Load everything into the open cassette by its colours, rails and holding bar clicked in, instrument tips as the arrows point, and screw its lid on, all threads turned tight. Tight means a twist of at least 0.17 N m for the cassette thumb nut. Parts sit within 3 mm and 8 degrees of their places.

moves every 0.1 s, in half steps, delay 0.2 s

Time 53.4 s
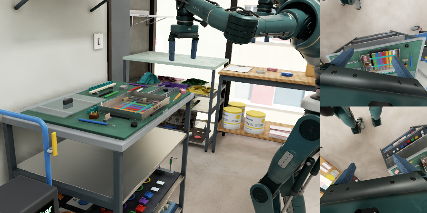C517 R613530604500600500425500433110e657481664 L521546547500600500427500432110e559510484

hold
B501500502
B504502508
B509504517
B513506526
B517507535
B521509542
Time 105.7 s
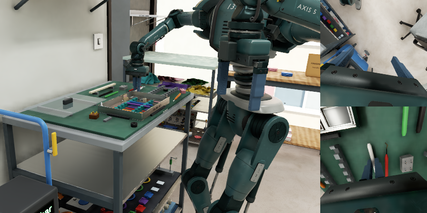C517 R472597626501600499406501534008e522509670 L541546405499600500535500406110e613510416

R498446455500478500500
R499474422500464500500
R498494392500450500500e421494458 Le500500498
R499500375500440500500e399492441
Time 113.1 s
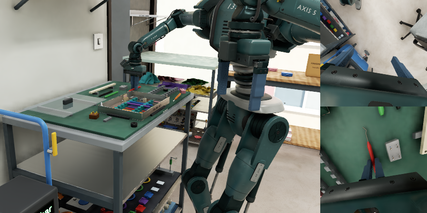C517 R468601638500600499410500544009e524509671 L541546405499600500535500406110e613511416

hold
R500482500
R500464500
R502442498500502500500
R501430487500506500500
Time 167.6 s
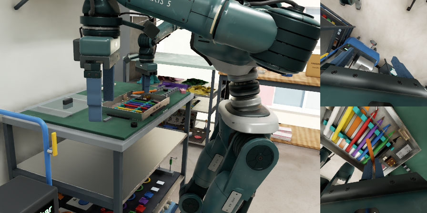C517 R484586569500600500431500572008e520508629 L474546382499600500500500400110e546510367

R477500460498390500500
R477500460500390500500
R477500460500392500500e454490467
R477500460500392500500
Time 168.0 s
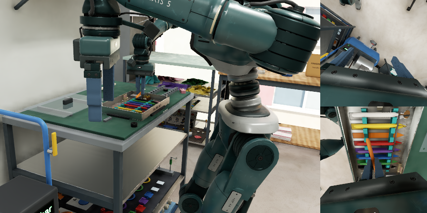C517 R479586559500600500401500489008e510508623 L474546382499600500500500400110e545511367

R479500462500394500500
R479502464500400500500
R483514471498422500500
R489528480498446500500
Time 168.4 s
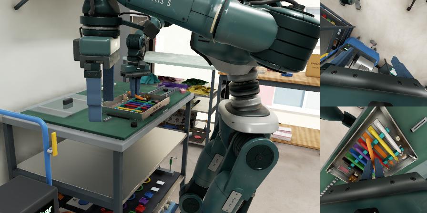C517 R474586552501600500430501428008e501507616 L474546382499600500500500400110e546510367

R496536491500470500500
R498536498e489510488
R500522500
R500508500
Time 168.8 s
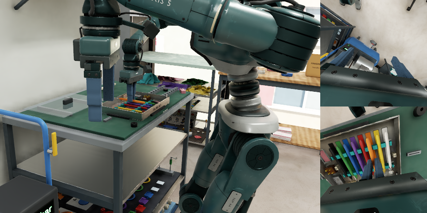C517 R472592548501600500459500409008e497509612 L474546382499600500500500400110e546510367

hold
hold
hold
R500508500
R500516498500498500500
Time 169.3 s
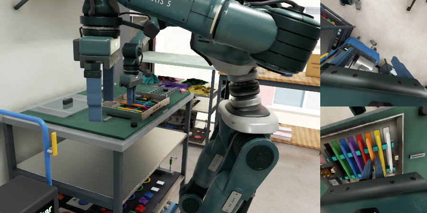C517 R472594548501600500459500409008e497509612 L474546382499600500500500400110e546510367

R500520498
R500518500
hold
hold
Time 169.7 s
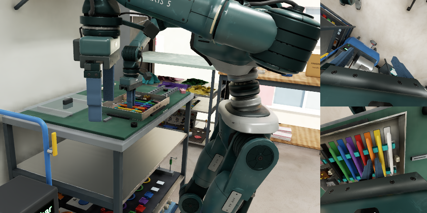C517 R472598548501600500460500409008e496511611 L474546382499600500500500400110e546510367

hold
R500502500500500500510
R500500500500500500506
hold
hold
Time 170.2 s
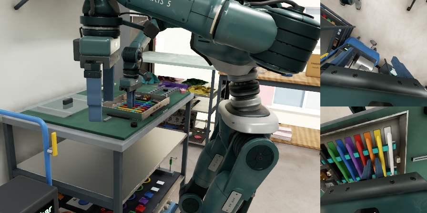C517 R472598548501600500460500409014e496512611 L474546382499600500500500400110e546510367

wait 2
R500482500
R498464500
R495446505500504500500
R491438516500510500506
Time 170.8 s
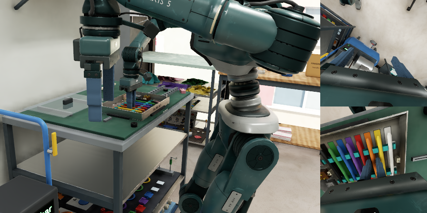C517 R472596548501600500460500409014e497510612 L474546382499600500500500400110e546510367

R475454545500524500500
R459480573500540500500
R445496594500554500500
R440500606502564500500e538494530
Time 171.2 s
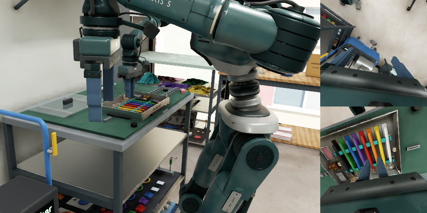C517 R467585557500600499444500417020e503506618 L474546382499600500500500400110e546510367

R437500613502566500500e530494522
R435500613500566502500
R435500613500566502500
R437500611500564500500
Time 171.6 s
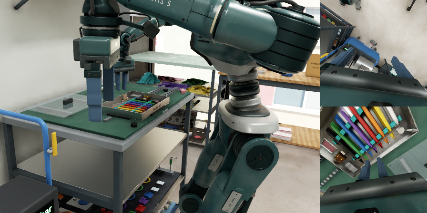C517 R456585578501600500415500447020e510505623 L474546382499600500500500400110e545511367

R437500611500564500500
R437500611500564500500
R437502611502566500500
R440504606502562502500
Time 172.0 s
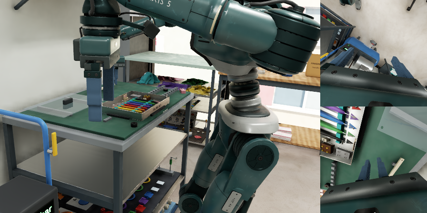C517 R442585602500600499400500494020e509507623 L474546382499600500500500400110e545511367

R449514585502550502500
R463526564500538502500
R479536533500520500500
R490538512502508500500
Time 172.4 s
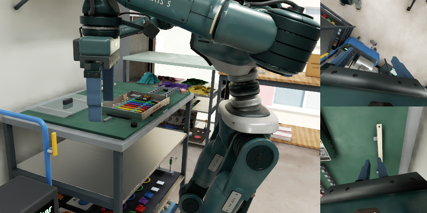C517 R431587623500600499406500535020e502512616 L474546382499600500500500400110e545511367

R496524501
R500508500
hold
hold
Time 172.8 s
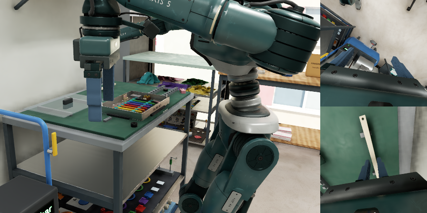C517 R429593626500600500409500541020e499515614 L474546382499600500500500400110e545511367

hold
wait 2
R498512500
R498524500498498500500
R500526498
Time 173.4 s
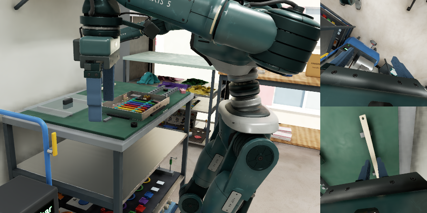C517 R429593626500600500409500541020e499516613 L474546382499600500500500400110e545511367

R500522498
R500512498
R500504500
hold
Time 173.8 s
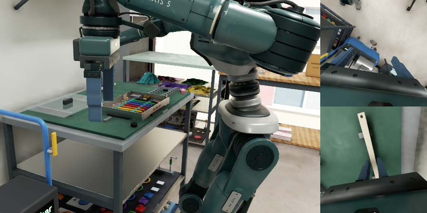C517 R429598626500600499408500540020e498518612 L474546382499600500500500400110e545511367

R500500502500500500479
hold
hold
hold
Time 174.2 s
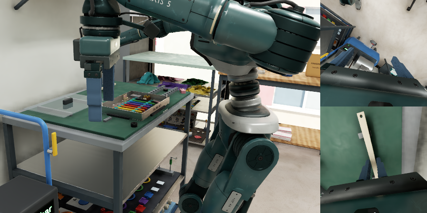C517 R429598626500600499408500540013e498518612 L474546382499600500500500400110e545511367

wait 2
R500486500
R500468498
R503450495e512466518
R508442488e517458523
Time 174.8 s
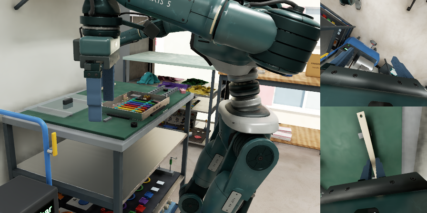C517 R429596626500600499408500540013e499517613 L474546382499600500500500400110e545511367

R524456468
R540480442
R554494420
R563498406
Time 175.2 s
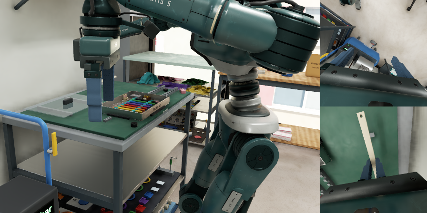C517 R432586621499600499408500540013e505509620 L474546382499600500500500400110e546510367

R567498399
R567500399
R568500401500500500500
R568500401e507490503
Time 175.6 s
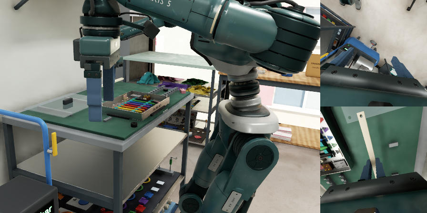C517 R447586598499600499408500540013e513506625 L474546382499600500500500400110e546510367

R567500399e495490497
R567500399
R568502401
R565502405
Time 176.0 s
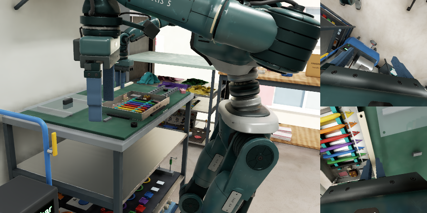C517 R460586579499600500408499540013e512505625 L474546382499600500500500400110e546510367

R554512422
R538524442
R521530467
R510530488e485506487
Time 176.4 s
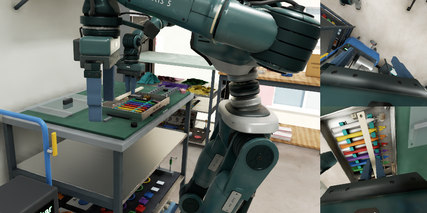C517 R472588560499600500408500540013e506507621 L474546382499600500500500400110e546510367

R502520498e492500494
Re497502497
hold
R500500500
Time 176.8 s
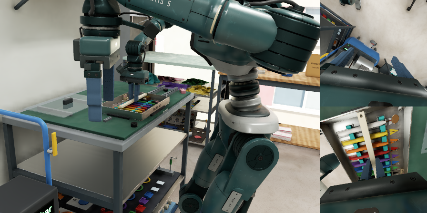C517 R474593558500600500409500540013e504508619 L474546382499600500500500400110e546510367

hold
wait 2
R500506500500502498500
R500512502
R500514500
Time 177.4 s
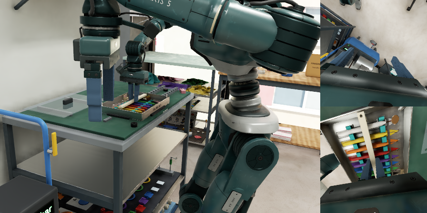C517 R474594558501600499409501541013e504508619 L474546382499600500500500400110e546510367

R500512500
hold
hold
hold
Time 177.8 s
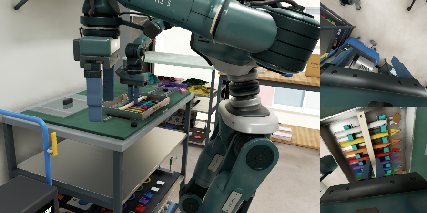C517 R474596558500600499409501541013e504510619 L474546382499600500500500400110e546510367

hold
R500510500
R500520500
R500526502
R500530502
R500532502
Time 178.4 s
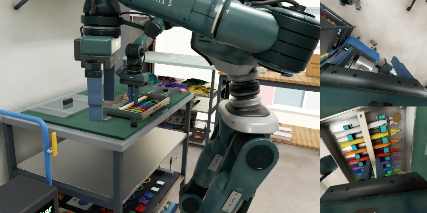C517 R474596558500600499409500541013e504510618 L475545382499600500500500400110e546510367

hold
hold
R500522502
R500512502
R500504500
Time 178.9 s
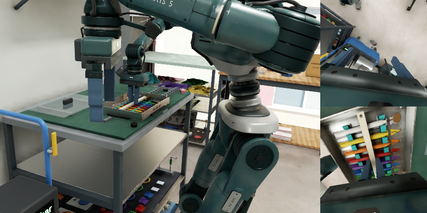C517 R474596558500600499409500541013e504510618 L475546382499600500500500400110e546510367

R500498500
R500496500
hold
hold
R500498500500500498510
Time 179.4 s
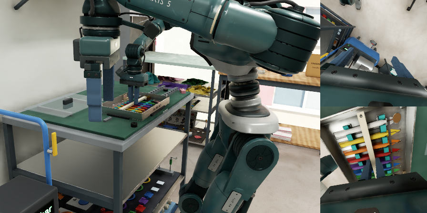C517 R474596558500600499409500541013e504510619 L474545382499600500500500400110e546510367

R500500500500500498508
hold
hold
hold
hold
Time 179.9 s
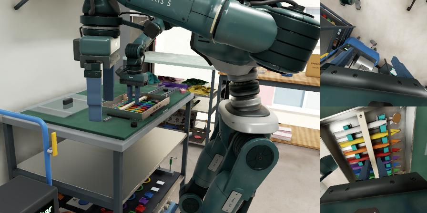C517 R474596558501600499409501541021e504510619 L474545382499600500500500400110e546510367

R500484500
R500464502
R507452511500504500500
R518450527500510500530
R539468555500520500500
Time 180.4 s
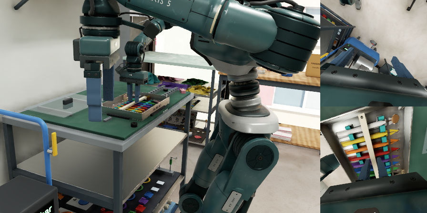C517 R474591558501600499409501541021e506507620 L474546382499600500500500400110e546510367

R557488581500530500500
R570500599500534500500
R575502606502536500500
R578502608502538500500
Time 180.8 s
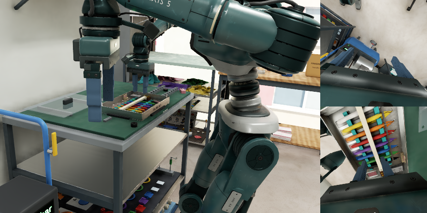C517 R484585571500600499417501556048e527507632 L474546382499600500500500400110e546510367

R577500606502538500500
R578500608502538500500e667514497
R578500608500538500500e661516478
R576500608500538500500e650512464
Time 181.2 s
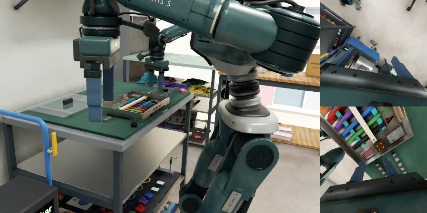C517 R501585594500600499436501577051e563509636 L474546382499600500500500400110e546510367

R578500610502538498500e627508455
R577502606502538498500e606504452
R575504604500538500500e587500452
R565510590500532500500e561498462
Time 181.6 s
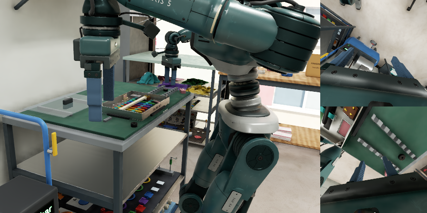C517 R518585616500600498460501592051e592511627 L474546382499600500500500400110e546510367

R550520569502524500500e534500476
R528528541502514500500e512500491
R512532516e498502500
R503524503e497502503
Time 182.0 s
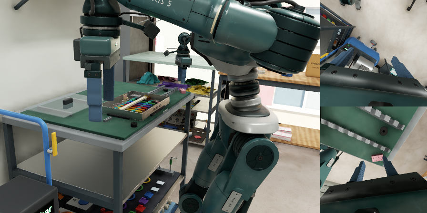C517 R530589633499600499481501598051e601511621 L474546382499600500500500400110e545511367

Re500506500
hold
R500500500500502500500
hold
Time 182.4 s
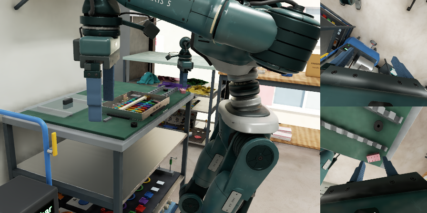C517 R531592634499600499482501598051e600512621 L474546382499600500500500400110e546510367

hold
hold
R500510500
R500520500
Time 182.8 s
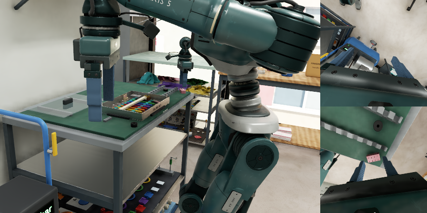C517 R531593634499600499483501598051e600512621 L474546382499600500500500400110e546510367

R500526500
R500526500502500500500
R500522500
R500518500
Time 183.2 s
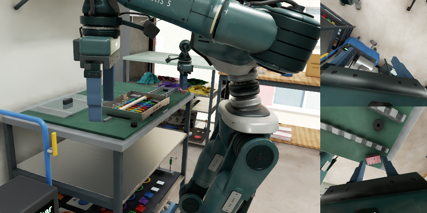C517 R531598634499600499483501598051e599512622 L474546382499600500500500400110e546510367

R500510500
R500504498
hold
R500500500500500500460
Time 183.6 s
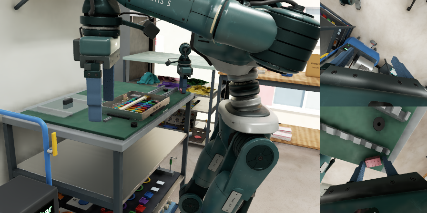C517 R531600634500600500483500599051e598513623 L474546382499600500500500400110e546510367

R500500500500500500460
R500500500500500500460
R500500500500500500490
R500500500500500500490
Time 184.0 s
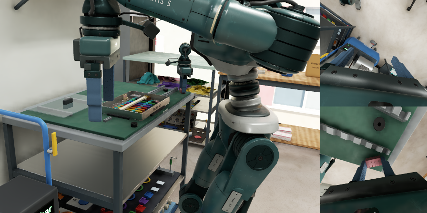C517 R531600634500600500483500599041e598513623 L474546382499600500500500400110e546510367

R500500500500500500490
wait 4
R500484500
R500466500
R500444498500498500500e516496488
R496432493500496500500e516494488
R484446473500486500500e500490500
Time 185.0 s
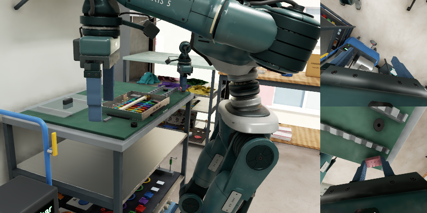C517 R531595634499600500483500598041e600512621 L474546382499600500500500400110e546510367

R470470449500472498500e483492514
R452488425500458498500e461500527 Le504496499
R442496406500450500500e441498538
R435500396498444500500e416498546
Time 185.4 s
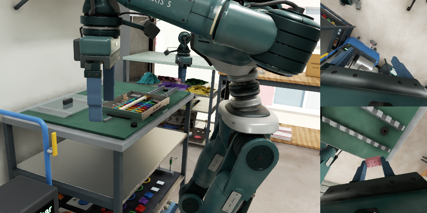C517 R525585624500600500464500593041e597510623 L474546382499600500500500400110e546511367

R435502394498444500500e398502546
R435500394498444500500
R435500396498444500500
R441504401498448500500
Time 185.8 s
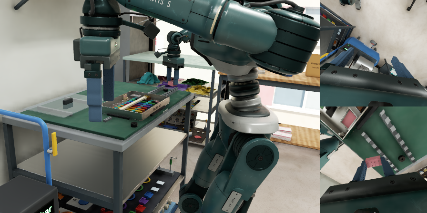C517 R512585605500600500433500574041e575510634 L474546382499600500500500400110e546510367

R450508415498456500500
R466528442498470500500
R480548468498482500500
R493548487
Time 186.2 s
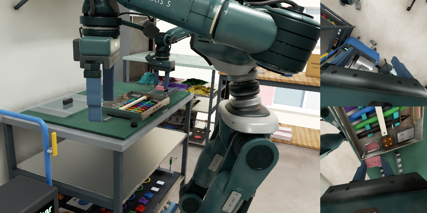C517 R500586585500600499411501545041e548508636 L474546382499600500500500400110e546510367

R497536497
R500520500
R500508500
hold
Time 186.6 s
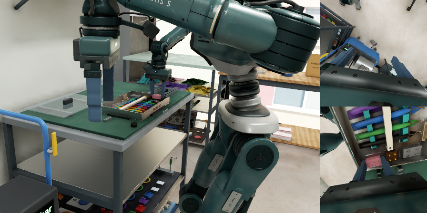C517 R499596583501600499409501541041e542509636 L474546382499600500500500400110e546510367

hold
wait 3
R500506502
R501512504500498502500
R500514502
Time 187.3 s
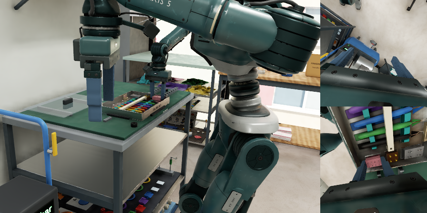C517 R499596583500600499409501541041e542510636 L474546382499600500500500400110e546510367

R498512500
hold
R500502500
hold
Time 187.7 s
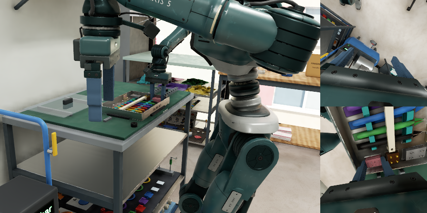C517 R499599583500600499408500540041e541510636 L474546382499600500500500400110e546510367

hold
R500500500500500500510
R500500500500500500508
hold
hold
